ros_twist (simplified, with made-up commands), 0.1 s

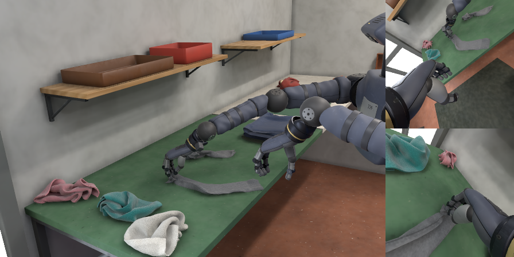R 804 -39 26, 17 0 -99, 99 0 17, 0, tips 14 51 120, 23 55 125, 3 58 126, -13 52 121, -28 53 109. L 460 290 192, 0 0 -100, -82 58 0, 52, tips 15 -13 124, 21 -80 125, 4 -80 125, -13 -81 122, -27 -83 109. Base. Camera 601 1229 647, 9 -94 -32, -100 -7 -5

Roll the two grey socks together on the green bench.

right_twist: {linear: {x: 0.000, y: 0.000, z: 0.000}, angular: {x: 0.00, y: 0.00, z: 0.00}}
right_gripper: {position: 0.000}
right_thumb: {thumb_x: 0.000, thumb_y: 0.000, thumb_z: 0.000}
right_index: {index_x: 0.000, index_y: 0.000, index_z: 0.000}
right_middle: {middle_x: 0.000, middle_y: 0.000, middle_z: 0.000}
right_ring: {ring_x: 0.000, ring_y: 0.000, ring_z: 0.000}
right_little: {little_x: 0.000, little_y: 0.000, little_z: 0.000}
left_twist: {linear: {x: 0.000, y: 0.000, z: 0.000}, angular: {x: 0.00, y: 0.00, z: 0.00}}
left_gripper: {position: 0.052}
left_thumb: {thumb_x: 0.000, thumb_y: 0.000, thumb_z: 0.000}
left_index: {index_x: 0.000, index_y: 0.000, index_z: 0.000}
left_middle: {middle_x: 0.000, middle_y: 0.000, middle_z: 0.000}
left_ring: {ring_x: 0.000, ring_y: 0.000, ring_z: 0.000}
left_little: {little_x: 0.000, little_y: 0.000, little_z: 0.000}
cmd_vel: {linear: {x: 0.000, y: 0.000}, angular: {z: 0.00}}
